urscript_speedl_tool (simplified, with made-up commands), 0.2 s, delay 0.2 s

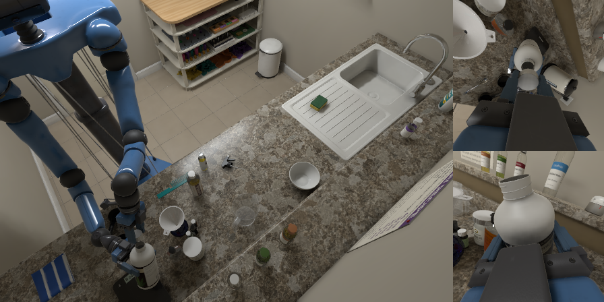R -362 1047 137, 90 -2 -42, -38 -47 -79, 89. L -363 916 212, -5 87 -49, -28 -48 -83, 41. Base. Camera 1215, -4 86 52, 100 4 0

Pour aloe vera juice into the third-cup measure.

right: speedl(in_tool([0.000, 0.000, 0.000, 0.00, 0.00, 0.00]), a=5)
right: rq_move(30)
left: speedl(in_tool([0.001, 0.005, -0.041, 0.00, -0.02, 1.67]), a=5)
left: rq_move(159)
set_base([0.000, 0.000, 0.00])
